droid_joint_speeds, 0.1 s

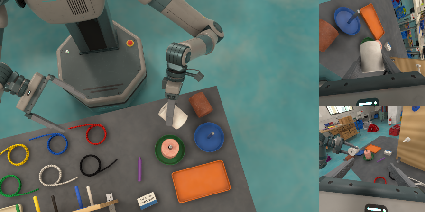R joints 48 24 -24 139 -120 88 40, 541 -17 275, 50 75 -43, 69 -64 -32, 128. L joints 28 47 -6 135 -128 98 108, 583 330 154, 67 -18 -72, 65 -32 68, 69. Torso joints 636. Camera 838 237 1356, -25 4 -97, 15 99 1

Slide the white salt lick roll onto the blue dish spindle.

[0.00, 0.00, 0.00, 0.00, 0.00, 0.00, 0.00, 0.00, -0.07, -0.16, 0.45, -0.26, 0.09, -0.02, 0.62, 0.54, 0.000]
